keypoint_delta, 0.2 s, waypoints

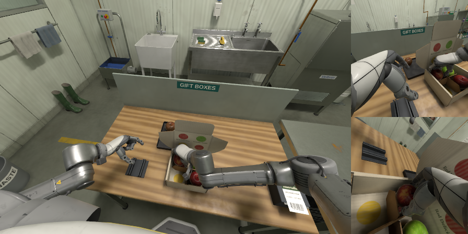R 24 703 340, -3 99 15, -64 -13 75, 44, tips 12 10 134, 16 91 135, 7 48 68, -11 47 60. L -179 572 309, 56 83 -2, -26 15 -95, 51, tips 11 -5 134, 17 -98 136, 7 -47 80, -11 -43 71. Camera 779, 0 73 68, 100 0 0

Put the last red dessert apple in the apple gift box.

R501522500489498511507502489t500515499i501485499m500500500r500500500 L501500500500499504498500495t500500500i500500500m500500500r500500500
